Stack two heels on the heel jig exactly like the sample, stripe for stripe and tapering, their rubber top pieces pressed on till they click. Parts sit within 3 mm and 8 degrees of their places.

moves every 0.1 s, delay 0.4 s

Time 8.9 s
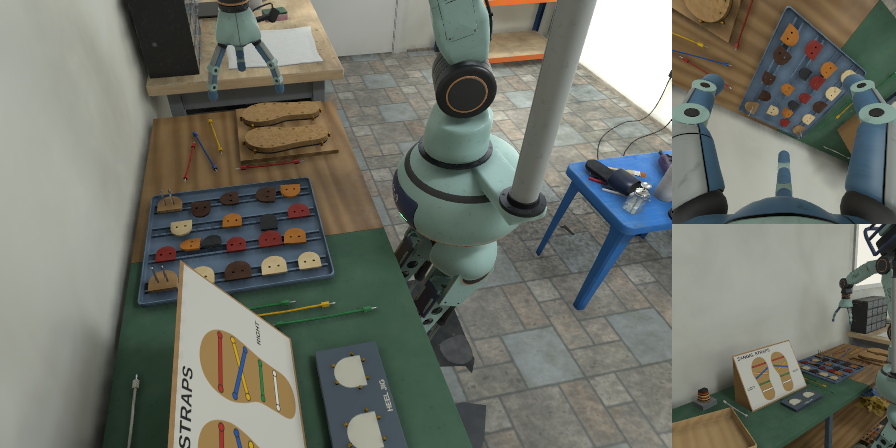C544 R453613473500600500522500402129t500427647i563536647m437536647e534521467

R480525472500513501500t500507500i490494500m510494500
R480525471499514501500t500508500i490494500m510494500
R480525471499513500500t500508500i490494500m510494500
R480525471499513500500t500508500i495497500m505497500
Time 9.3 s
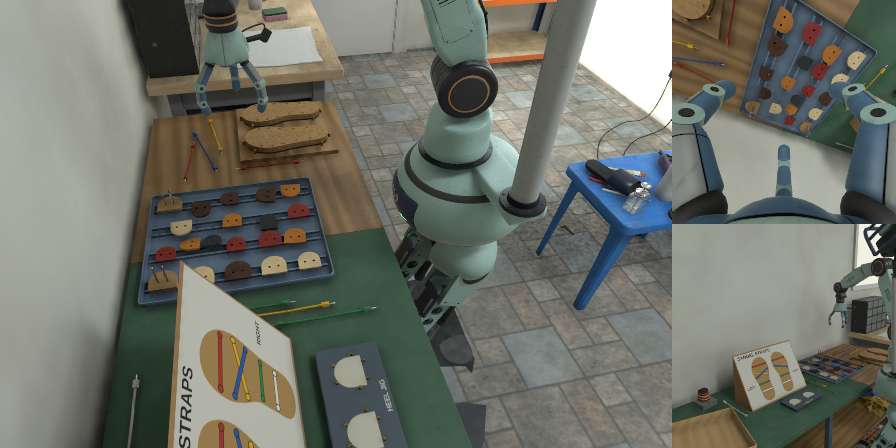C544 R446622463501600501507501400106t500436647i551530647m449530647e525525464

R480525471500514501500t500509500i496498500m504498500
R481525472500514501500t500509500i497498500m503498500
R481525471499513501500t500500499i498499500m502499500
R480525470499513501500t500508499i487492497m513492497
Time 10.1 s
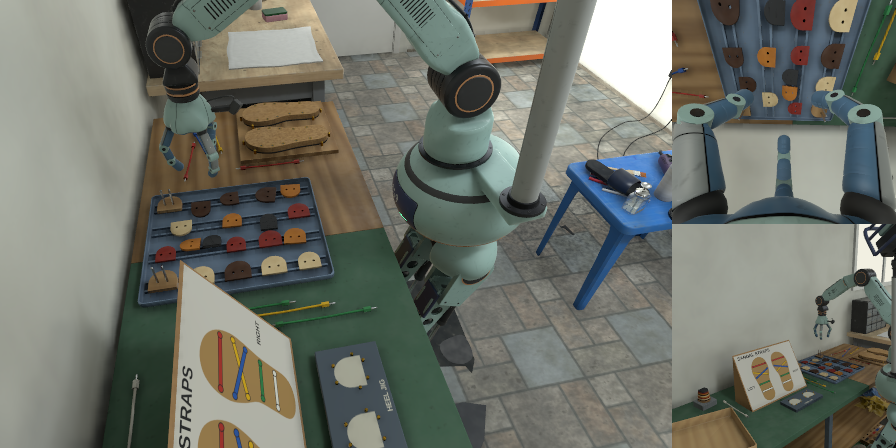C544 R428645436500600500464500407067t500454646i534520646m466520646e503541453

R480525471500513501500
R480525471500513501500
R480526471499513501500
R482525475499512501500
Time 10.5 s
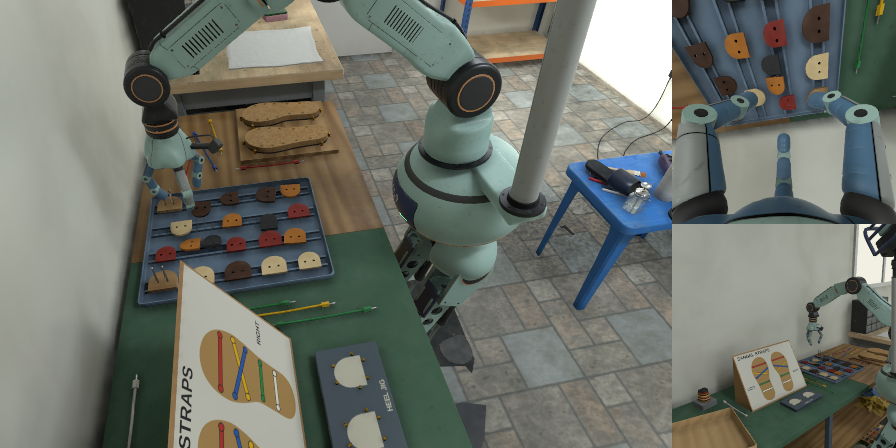C544 R421655425501600500448501415066t500458647i535520647m465520647e494554446

R484525477499511500500
R488522483500508500500
R492519489500505501500
R496514494
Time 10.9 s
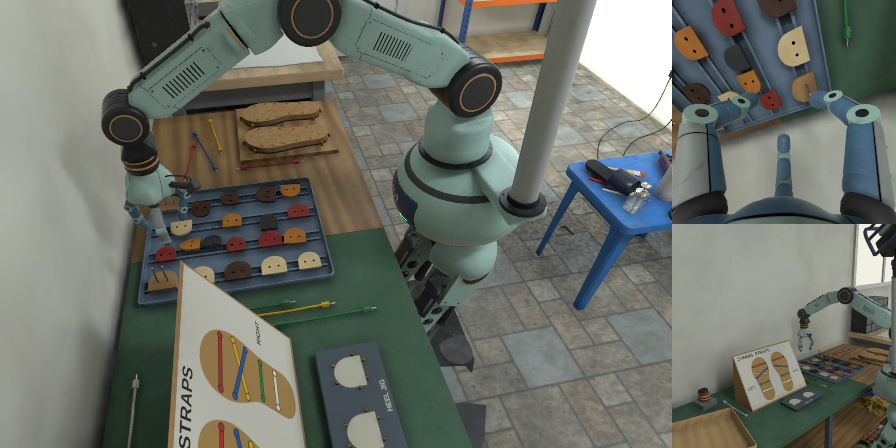C544 R411667411500600500431500428066t500459646i536520647m464520647e486570439

R499509498499501501500
R500505500
R500502501500500500500
hold
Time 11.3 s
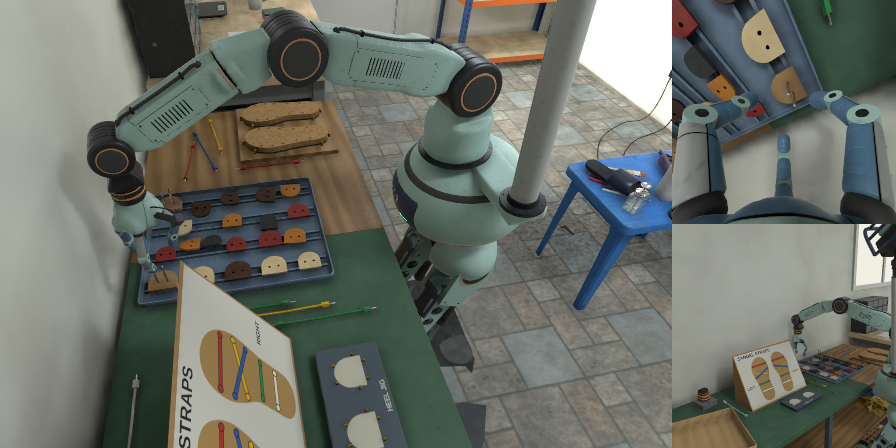C544 R408675406500600500425501434066t500459646i536520647m464520647e483581436

R500500500
hold
hold
R500505500
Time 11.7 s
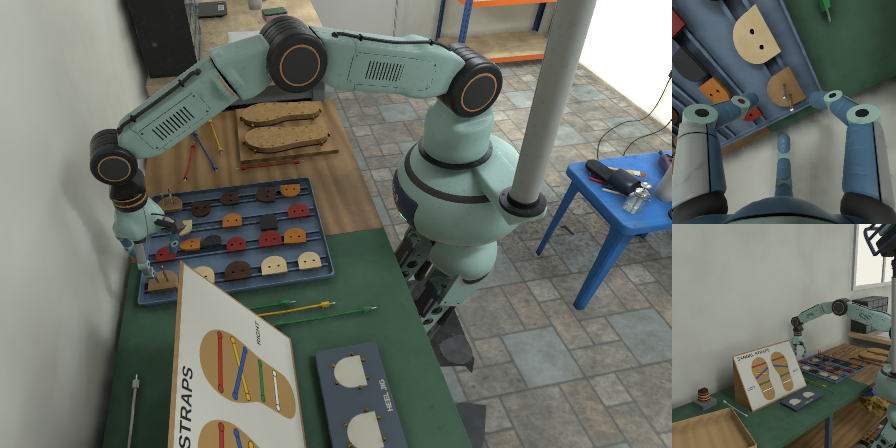C544 R408677406500600500424500435066t500459646i536520647m464520647e483582436

R500512500
R500520500
R500525500500499500500
R500526500
R500524500
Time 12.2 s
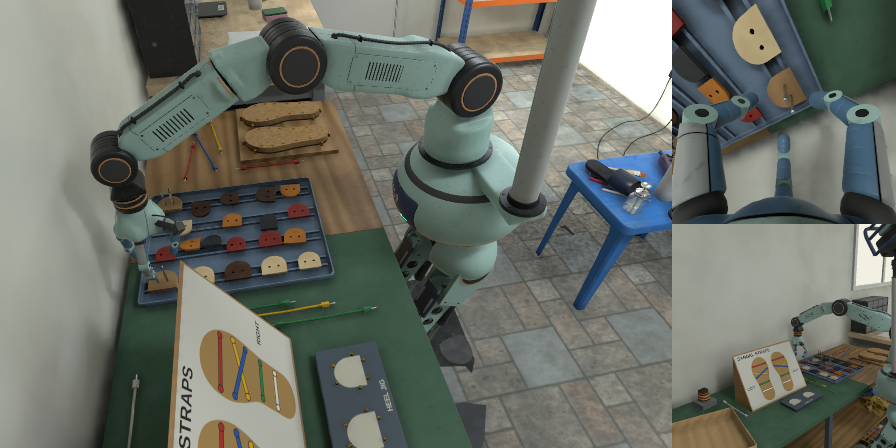C544 R408679406500600500424500435066t500459646i536520647m464520647e482583436

R500518500
R500511500
R500505500
R500502500
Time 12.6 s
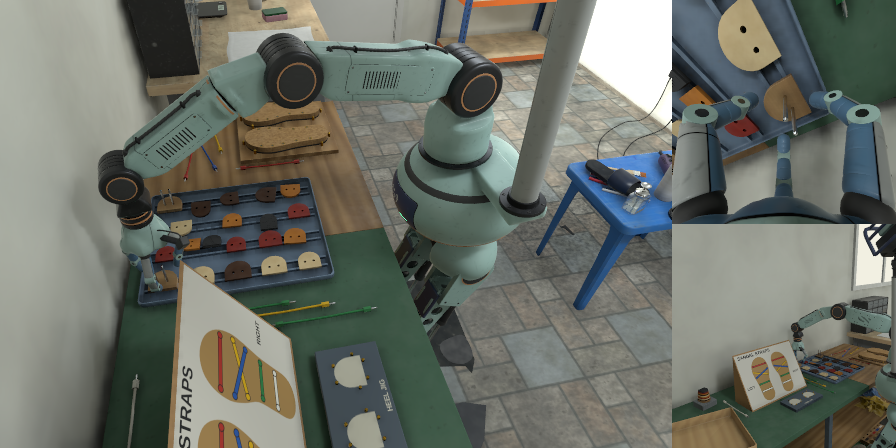C544 R408690406500600500425500434066t500459646i536520647m464520647e481590435

hold
Rt500505500i495498500m505498500
hold
Rt500505500i495498500m505497500
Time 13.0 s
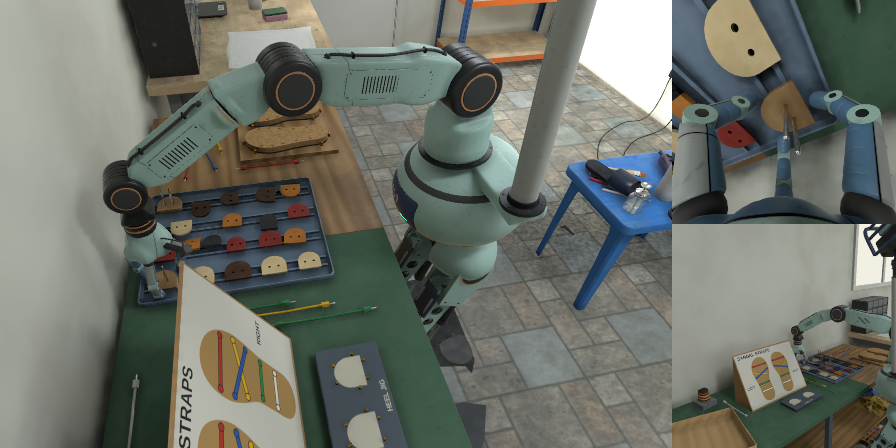C544 R408693406500600500425500434066t500459646i536520647m464520647e480592435

Rt500505500i496497500m504497500
Rt500505500i496497500m504497500
Rt500500501i500499500m504497500
Rt500504499i494496498m506497498
Rt500512496i484491494m515492494
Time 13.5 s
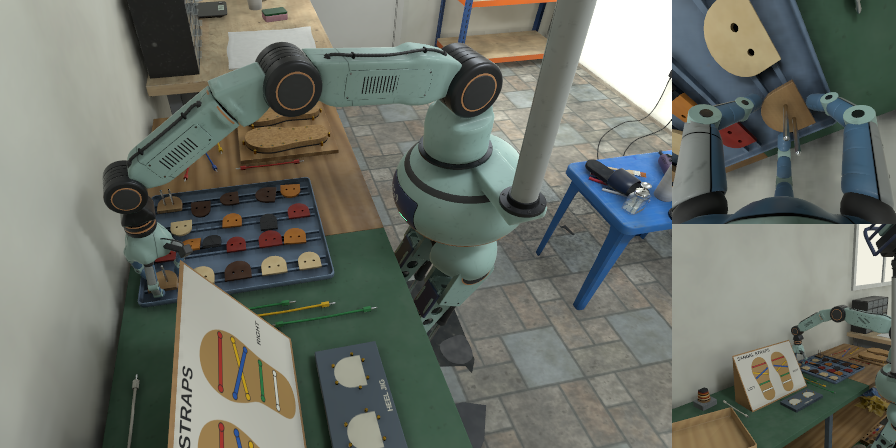C544 R408693406500600500425500434055t500464646i531519647m469518647e480592435

Rt500520492i475486489m523487489
Rt500521492i475486489m524486489
Rt500520493
Rt500519493i475485489
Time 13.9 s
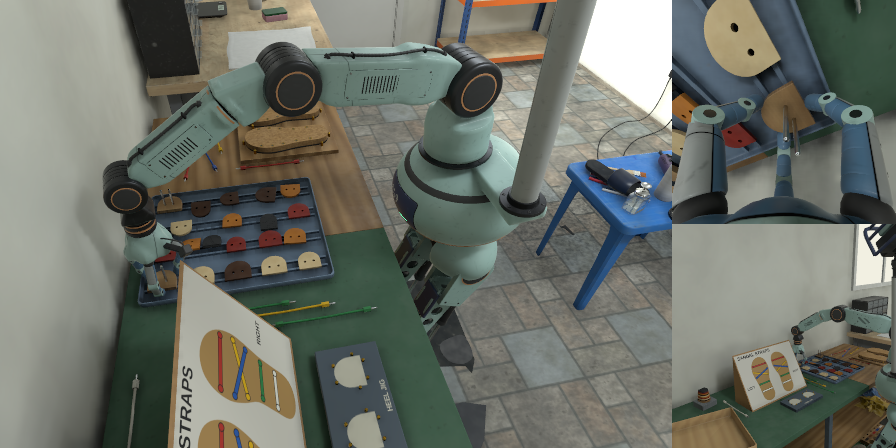C544 R408693406500600500425500434051t500466647i530517646m472516646e480592435

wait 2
R500495500
R500489500
R500480500
R500472500
R503462500500499500500
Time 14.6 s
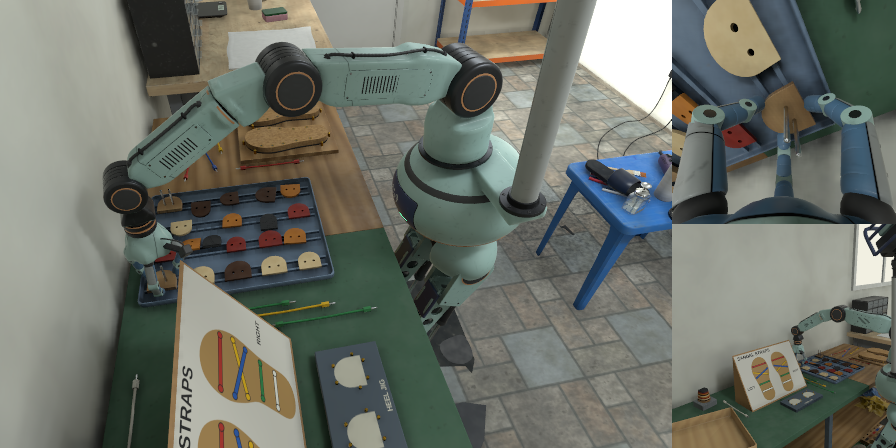C544 R408693406500600500425500434049t500467646i529517646m472516646e481592435

R507455499500498500500
R518458497500496500500
R529468495500492499500
R540481493500489499500
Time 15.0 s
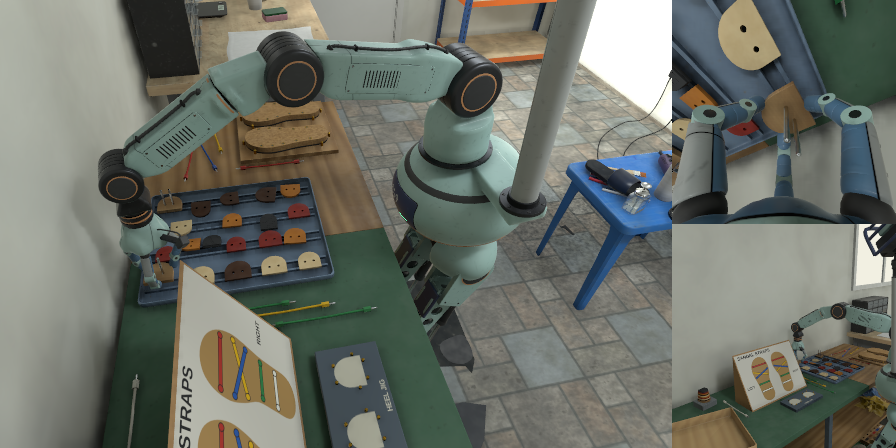C544 R408683406500600500425500434049t500467646i529517646m472516646e482583436

R549491491500487500500
R553497490500485500500
R555498490501485499500
R555500490501485499500
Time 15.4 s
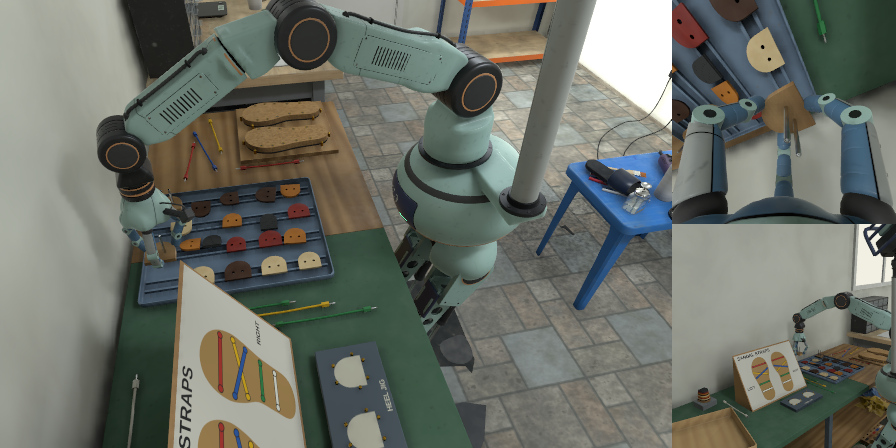C544 R417667404500600499431499427049t500467646i529517646m472516646e491564436

R553500490500485499500
R553500489500485499500
R553500488500485499500
R552500486500485499500
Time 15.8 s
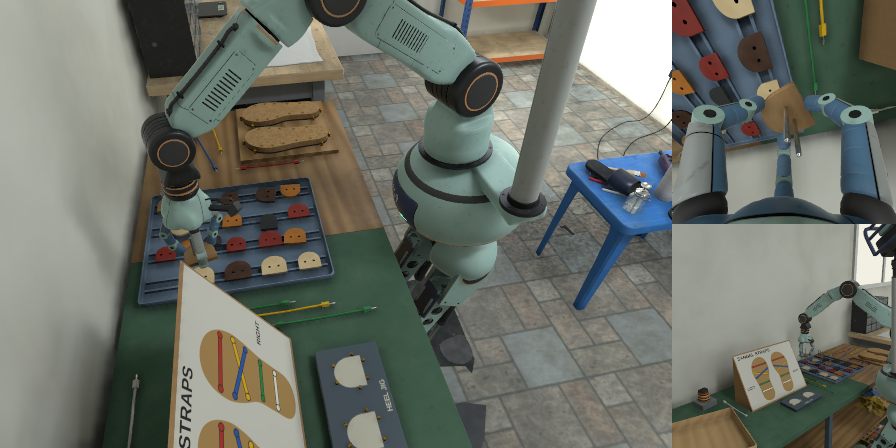C544 R440666400499600500449500414049t500467646i529517646m472516646e503549434

R552500483500484499500
R551500479500483499500
R549500476500482499500
R547500472500482499500
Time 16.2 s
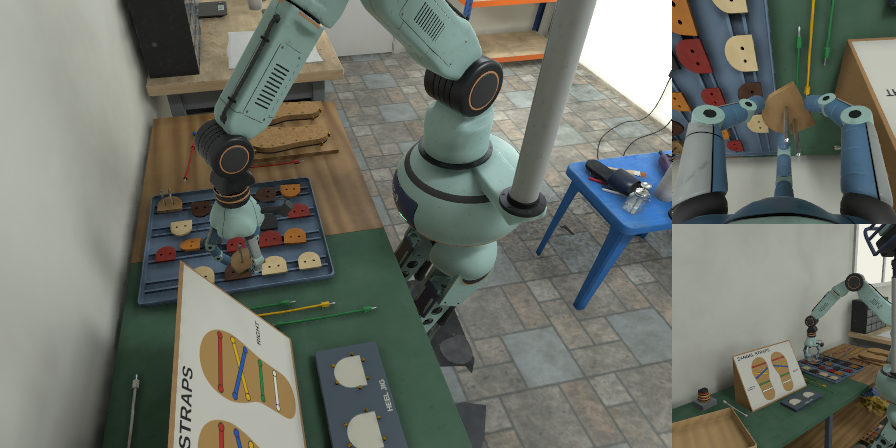C544 R463666395499600500469500405049t500467646i529517646m472516646e514540432

R544500469501482499500
R540500465500482499500
R537500461500482499500
R533500457500481499500
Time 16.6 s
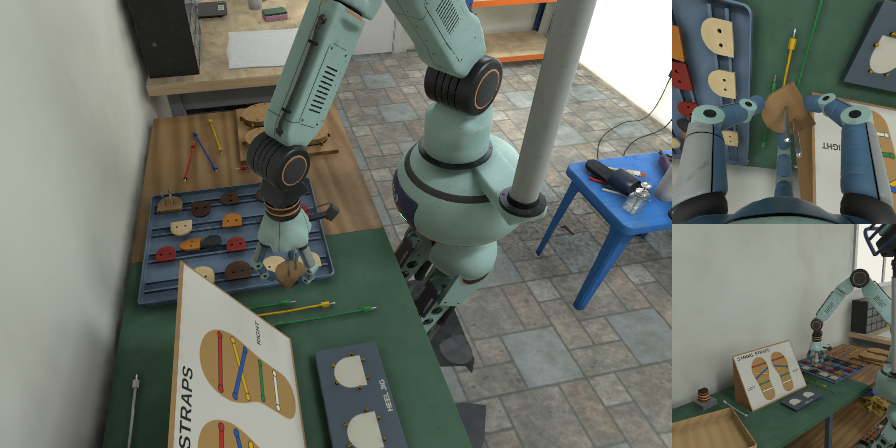C544 R484666386500600500495500400049t500467646i529517646m472516646e523536427

R528500454500481499500
R522500451499482499500
R517500450499483500500
R513499447500483500500
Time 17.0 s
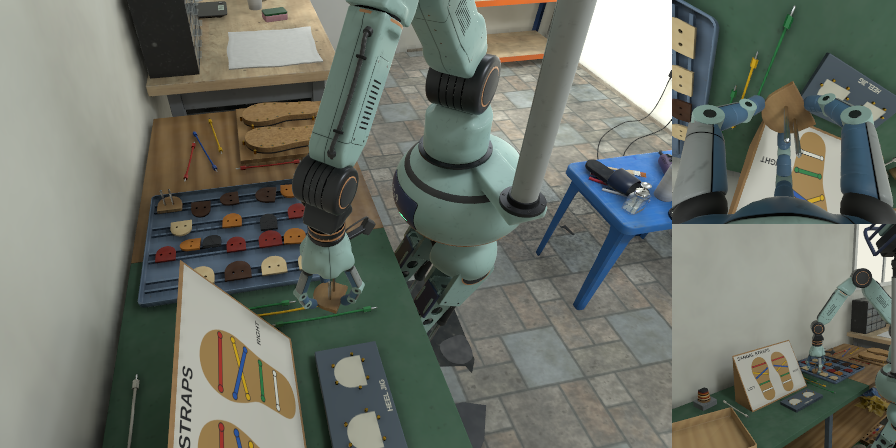C544 R502666370500600501522501402049t500467646i529517646m472516646e531538418

R509500446500484499500
R504505450499486499500
R502511456499488500500
R501519469499492500500
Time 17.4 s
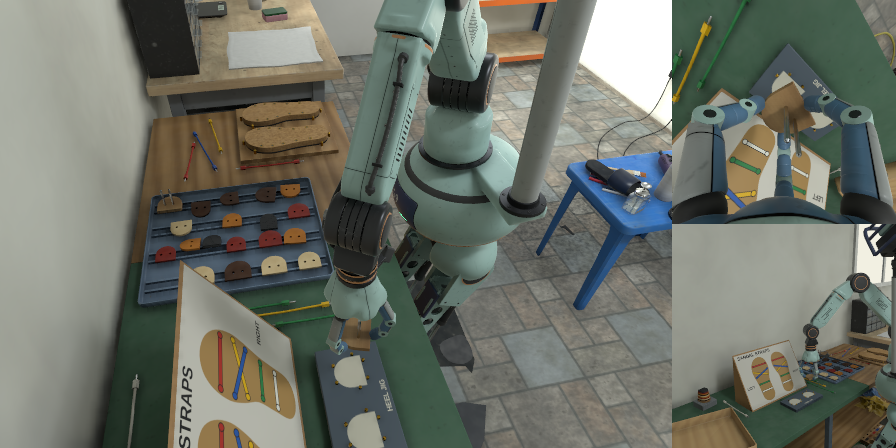C544 R511666349500600501547501412049t500467646i529517646m472516646e534545406

R500525482499496500500
R500522492499498500500
R500514498
R500508501
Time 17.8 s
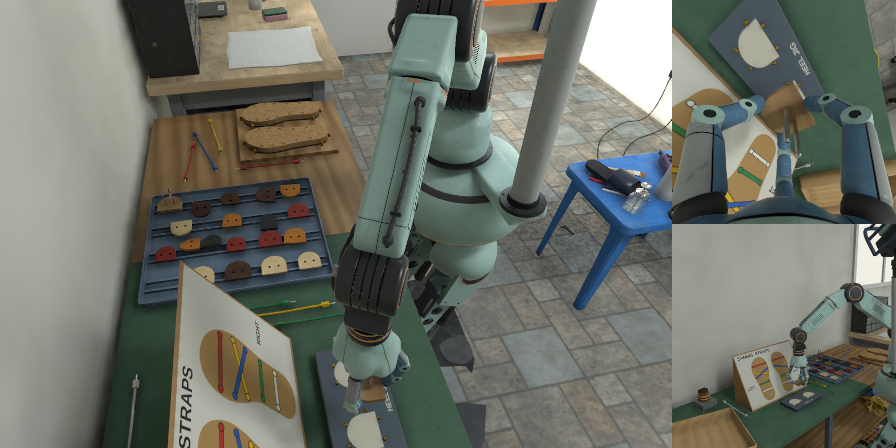C544 R513669328501600502564501423049t500467646i529517646m472516646e535558395

hold
Ri476484489
hold
hold
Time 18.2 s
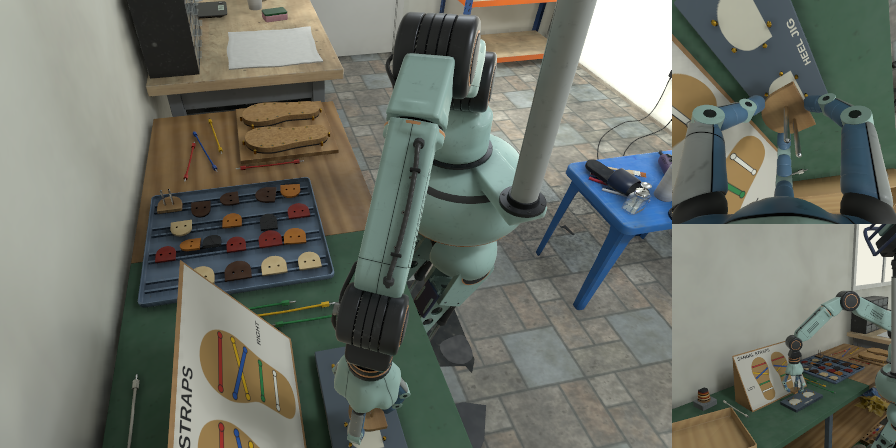C544 R513677325501600502566501425049t500467646i529517646m472516646e534563392

R499505498
R499511497
R499519497
R499524498
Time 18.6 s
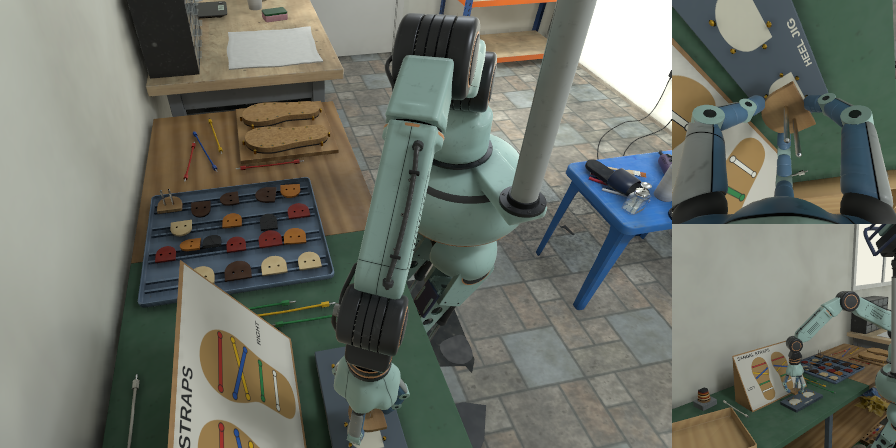C544 R513677325501600501566500425049t500467646i529517646m472516646e534563392

R499522499
R500516499
R500512500
R500508500t500515495i481488493m518490493
